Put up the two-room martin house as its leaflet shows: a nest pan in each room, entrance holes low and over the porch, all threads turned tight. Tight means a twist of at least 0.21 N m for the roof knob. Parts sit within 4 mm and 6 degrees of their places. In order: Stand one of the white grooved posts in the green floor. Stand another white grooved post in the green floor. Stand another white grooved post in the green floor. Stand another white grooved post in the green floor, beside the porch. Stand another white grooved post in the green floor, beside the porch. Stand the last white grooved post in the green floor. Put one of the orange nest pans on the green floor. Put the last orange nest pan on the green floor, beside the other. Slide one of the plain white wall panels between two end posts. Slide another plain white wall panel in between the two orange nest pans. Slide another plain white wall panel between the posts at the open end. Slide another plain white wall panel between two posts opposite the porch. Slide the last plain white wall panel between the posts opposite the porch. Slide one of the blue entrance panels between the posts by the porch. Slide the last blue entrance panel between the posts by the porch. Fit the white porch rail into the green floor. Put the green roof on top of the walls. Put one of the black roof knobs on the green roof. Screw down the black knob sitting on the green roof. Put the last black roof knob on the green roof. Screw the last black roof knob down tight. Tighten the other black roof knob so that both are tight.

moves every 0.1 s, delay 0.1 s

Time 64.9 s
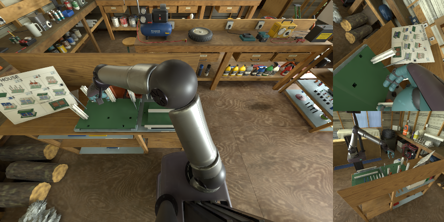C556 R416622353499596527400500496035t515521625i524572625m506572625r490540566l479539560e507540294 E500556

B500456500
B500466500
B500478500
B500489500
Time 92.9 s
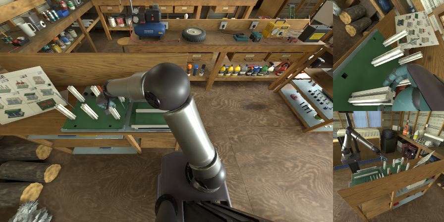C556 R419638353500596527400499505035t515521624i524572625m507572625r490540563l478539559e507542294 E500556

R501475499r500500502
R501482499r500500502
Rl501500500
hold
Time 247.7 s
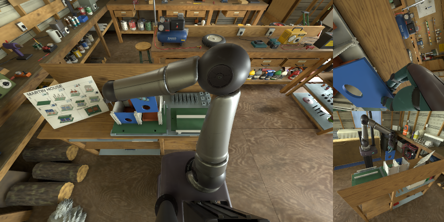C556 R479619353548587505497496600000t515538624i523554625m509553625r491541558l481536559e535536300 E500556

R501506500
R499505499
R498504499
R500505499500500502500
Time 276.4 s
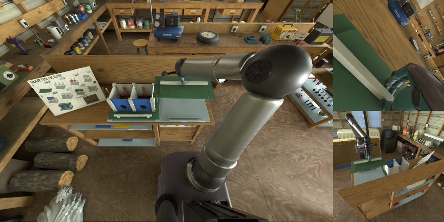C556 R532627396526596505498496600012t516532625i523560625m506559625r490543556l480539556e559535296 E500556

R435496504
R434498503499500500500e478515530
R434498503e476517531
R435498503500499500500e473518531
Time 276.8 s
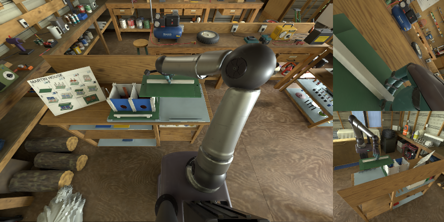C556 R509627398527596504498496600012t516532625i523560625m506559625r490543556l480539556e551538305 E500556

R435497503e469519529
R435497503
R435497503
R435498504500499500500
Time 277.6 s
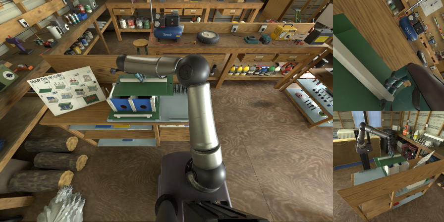C556 R466627402527596504496497600012t516532625i523560625m506559625r490543556l480539556e527553322 E500556

R442508503
R448509502
R463511501
R478512500
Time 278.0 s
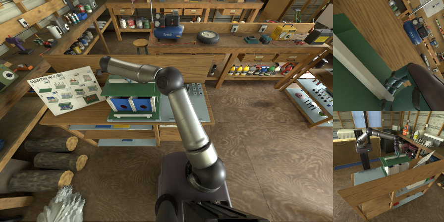C556 R445630403527596504496497600012t516532625i523560625m506559625r490543556l480539556e510566326 E500556

R491508500
R498503499500499500500
hold
hold
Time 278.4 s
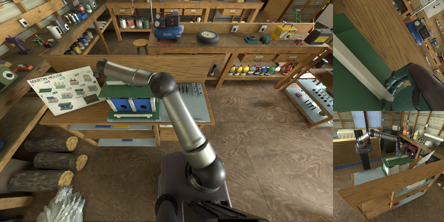C556 R439634404527596504496497600012t516532625i523560625m506559625r490543556l480539556e504572327 E500556

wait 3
R502496499
hold
R502496498
hold
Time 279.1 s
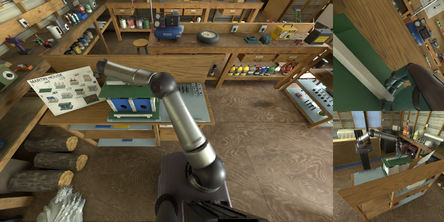C556 R440634404528596504496497600012t516532625i523560625m506559625r490543556l480539556e504572327 E500556

hold
hold
R501498499
R501500499
R501501499
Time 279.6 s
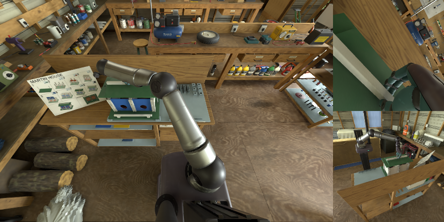C556 R440634403528596504496497600012t516532625i523560625m506559625r490543556l480539556e504571327 E500556

R501502498500499499500
R501501498
R501501498
R502501499500500500500
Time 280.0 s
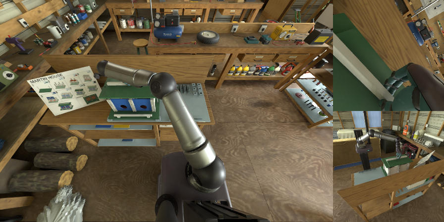C556 R440636403528596504495498600012t516532625i523560625m506559625r490543556l480539556e504572327 E500556

R502501500
R501500499
R500500498
R500499497
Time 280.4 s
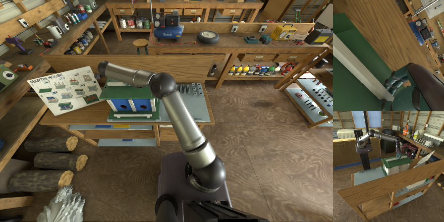C556 R440637404528596504495498600012t516532625i523560625m506559625r490543556l480539556e504572327 E500556

R501500497
R502500498
R502500499
R502500500
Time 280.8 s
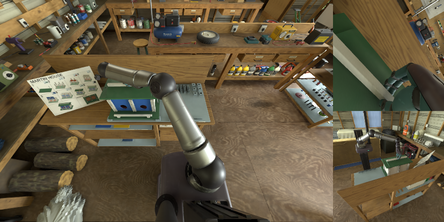C556 R439638403528596504495498600012t516532625i523560625m506559625r490543556l480539556e504573327 E500556

R501500500
R501500499
R500499497
R501499497
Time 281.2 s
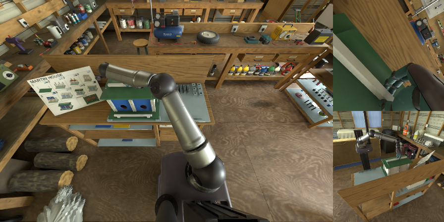C556 R440639404528596504495498600012t516532625i523560625m506559625r490543556l480539556e504573327 E500556

R501499498
hold
hold
hold
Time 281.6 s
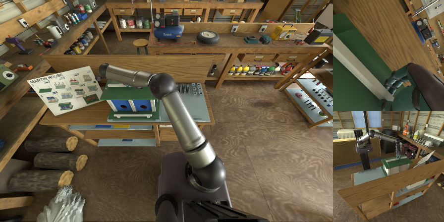C556 R439640403528596504495498600012t516532625i523560625m506559625r490543556l480539556e504573327 E500556

hold
R502501498500500501500e502504504
R503506498501500502500
R504510498
R504509498501500502500
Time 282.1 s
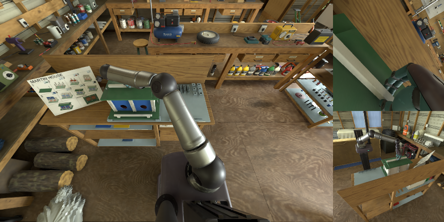C556 R440642403527596504495497600012t516532625i523560625m506559625r490543556l480539556e505573328 E500556

R503505498
hold
hold
hold
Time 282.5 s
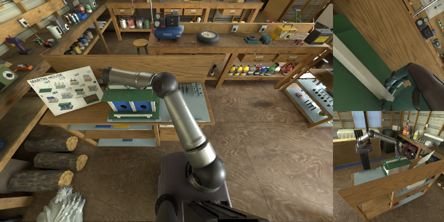C556 R440644403526597505495497600013t516532625i523560625m506560625r490543556l479539556e506573329 E500556

R502499499t501512496i499494498m500494497l500499501
Rt499500500i500499500m500499500l500500501
R502499499501500500500t500498500i500502500m500502500l500501500
Rt500496500i500504500m500504500l500501499
Rt500493500i500509500m500509500r500499502l500500501
Rt499494499i500507500m500508500r500498506
Rt499497500r500499504
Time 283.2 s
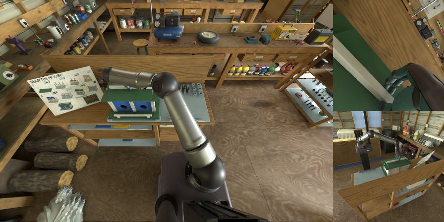C556 R440644404526596505495496600020t516528625i523564625m506563625r490544556l479540556e506573329 E500556

R501499498r500497504l500500502
R501494498r500498503
R501485498r500499504
R501474499m501500500r500500502l501500501
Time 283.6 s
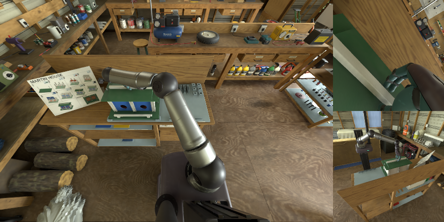C556 R440644403526596505495496600031t515524625i523569625m506570625r490540563l478539558e506573329 E500556

R501466499r500500502
R502457499
R501450498
R502444498
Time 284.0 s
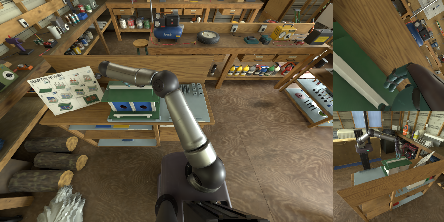C556 R440636403526596505495496600031t515524625i523569625m507570625r490540565l479539559e506570327 E500556

R501441498e497493493
R501446498
R501454499
R502469499
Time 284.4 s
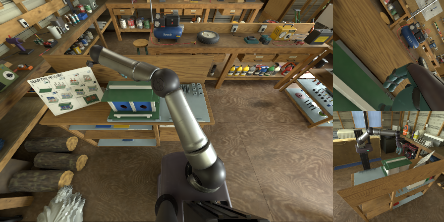C556 R440615403526597505495496600031t515524625i523569625m507570625r490540566l479539559e506566324 E500556

R502483499
hold
hold
hold
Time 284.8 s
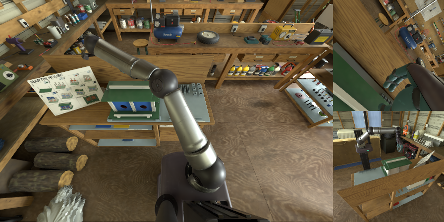C556 R440607403526597505495496600031t515524625i523569625m507570625r490540566l479539559e505566323 E500556

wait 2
B501501500
B502505500
B502511500
B503518500
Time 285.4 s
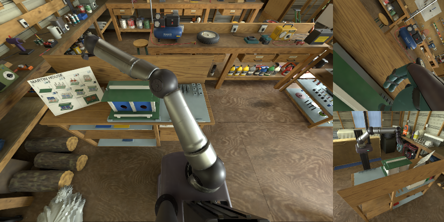C556 R440607403526596505495496600031t515524625i523569625m507570625r490540566l479539559e504566323 E500556

B504524500
B506530499
B507534499
B507539499
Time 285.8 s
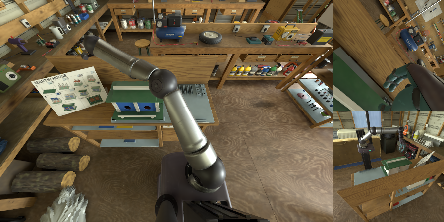C556 R440607403526596505495496600031t515524625i523569625m507570625r490540566l479539559e504566323 E500556

B508544500
B509549500
B510553499
B511557499
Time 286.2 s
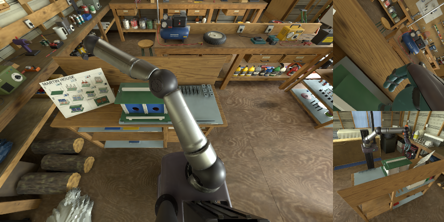C556 R440607403526597505495496600031t515524625i523569625m507570625r490540566l479539559e504566323 E500556

B511560499
B512562499
B512564499
B512566499
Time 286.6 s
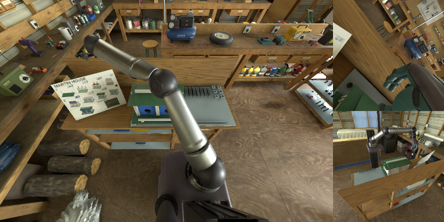C556 R440607403526596505495496600031t515524625i523569625m507570625r490540566l479539559e501566323 E500556

B512568499
B513569499
B513569499
B513568499
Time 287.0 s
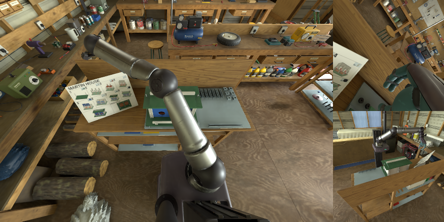C556 R440607403526596505495496600031t515524625i523569625m507570625r490540566l479539559e501566324 E500556

B513566499
B512565500
B512563499
B511561499
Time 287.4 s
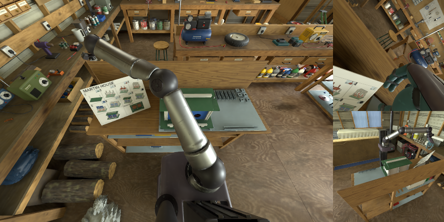C556 R440607403526596505495496600031t515524625i523569625m507570625r490540566l479539559e505565323 E500556

B511558499
B510554500
B510550499
B509546499
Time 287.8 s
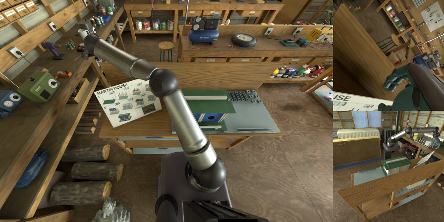C556 R440607403526596505495496600031t515524625i523569625m507570625r490540566l479539559e505565323 E500556

B508541499
B506536500
B505531500
B505526500
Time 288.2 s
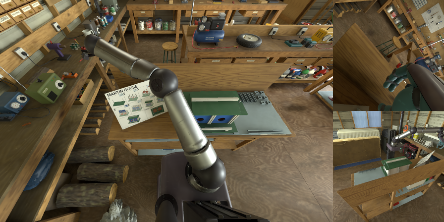C556 R441607403526596505495496600031t515524625i523569625m507570625r490540566l479539559e505565322 E500556

B504520500
B503513500
B501507499
hold
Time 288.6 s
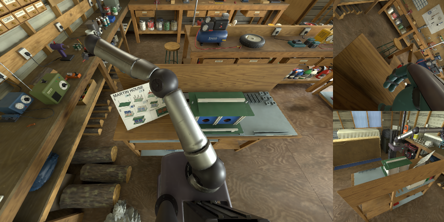C556 R441607403526596505495496600031t515524625i523569625m507570625r490540566l479539559e505565323 E500556

hold
hold
hold
hold
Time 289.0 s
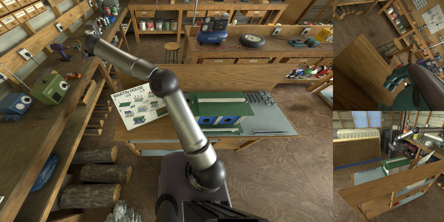C556 R440607403526597505495496600031t515524625i523569625m507570625r490540566l479539559e505565323 E500556

R501503498e498506500
R502510498e499513500
R502520499e499522500
R502527499e499527501
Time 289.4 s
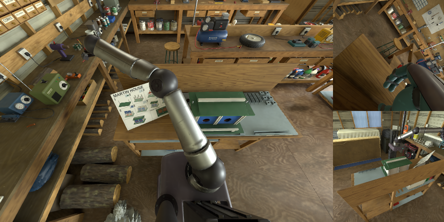C556 R440607403526596505495496600031t515524625i523569625m507570625r490540566l479539559e505566323 E500556

R501531499e499529501
R501529498e499528501
R502526498e499527501
R502524499e499527500
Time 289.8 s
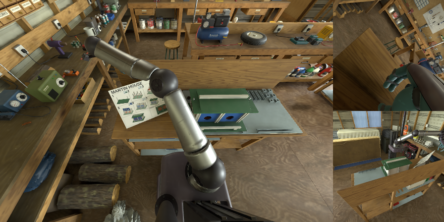C556 R440609403526596505495496600031t515524625i523569625m507570625r490540566l479539559e505566323 E500556

R502521499e498527500
R501514499e497524499
hold
hold
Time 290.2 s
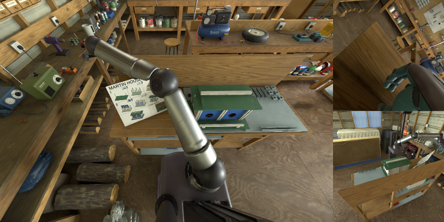C556 R440608403526596505495496600031t515524625i523569625m507570625r490540566l479539559e505566323 E500556

hold
hold
hold
R515498500500503500500t500498500i501502501m500502500
R530497501500506500500
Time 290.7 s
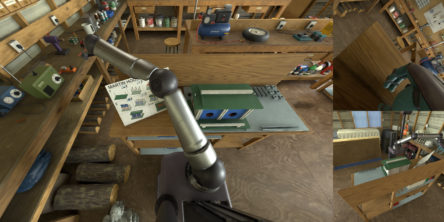C556 R440607403526596505495496600031t515524625i523569625m507570625r490540566l479539559e505566323 E500556

R549494503500510500500i500502500
R560492504499512500500
R567491504499514500500
R569492504499514500500e539479497
